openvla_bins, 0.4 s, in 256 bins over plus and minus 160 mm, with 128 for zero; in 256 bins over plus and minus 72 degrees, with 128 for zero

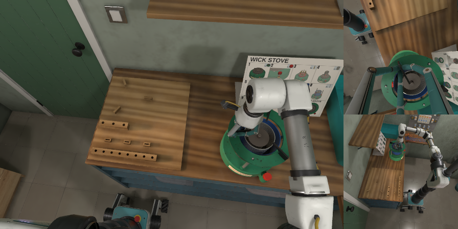R 246 68 811, 5 42 91, 81 -54 21, 1, tips 0 -6 198, 8 5 200, -5 1 199. Base. Camera 1893, -4 -45 -89

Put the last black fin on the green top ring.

129 133 136 130 128 127 2 128 128 128 128 128 128 128 128 128 128 128 128
